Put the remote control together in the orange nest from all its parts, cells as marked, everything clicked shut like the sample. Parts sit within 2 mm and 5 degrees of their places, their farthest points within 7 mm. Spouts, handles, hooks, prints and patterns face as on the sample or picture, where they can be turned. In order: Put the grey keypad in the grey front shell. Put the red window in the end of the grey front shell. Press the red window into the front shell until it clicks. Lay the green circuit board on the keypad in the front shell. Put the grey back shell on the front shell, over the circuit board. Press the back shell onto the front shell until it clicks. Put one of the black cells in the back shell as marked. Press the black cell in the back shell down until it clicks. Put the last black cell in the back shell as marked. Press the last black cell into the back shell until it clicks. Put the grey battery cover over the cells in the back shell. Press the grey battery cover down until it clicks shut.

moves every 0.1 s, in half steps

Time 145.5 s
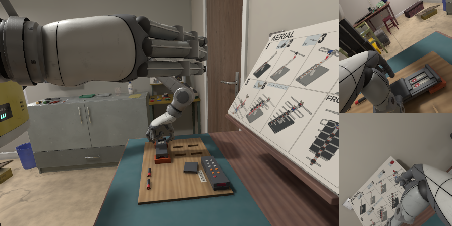C515 R496496324549514586587499451103t509490633i525612635m507613635r489613631e417561254 L485586451499599511600500507028t515479623i517420623m507453580r489456571e451487477

Li501510500
Lt501495500i501505500
Lt501497500i501505500
Lt500496500
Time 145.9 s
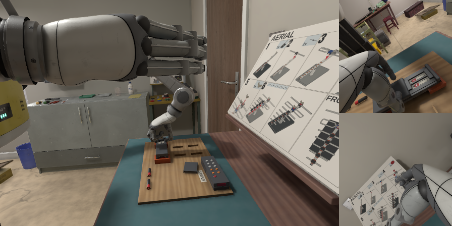C515 R496496324549514586587498451103t509490633i525612635m507613635r489613631e417561254 L485586451499599511600500507017t516473622i518428624m507453580r489456571e451487476

Lt501496500i500503500
Lt500499500
Lt500499500
L496504501t500499500i500501500
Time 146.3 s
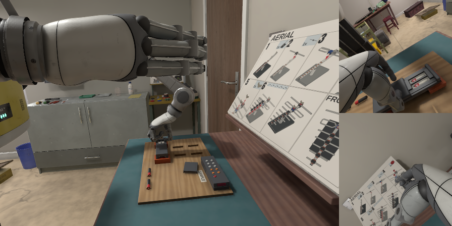C515 R496496324549514586587499451103t509490633i525612635m507613635r489613631e417561254 L485586451499599511600500507013t516470622i518430624m507453580r489456571e451487476

L496510501t500495499i500505498m500500499r500500499
L496512501t500499500i500501500m500500501r500500501
L498512502i500499500
L498512502r500500501
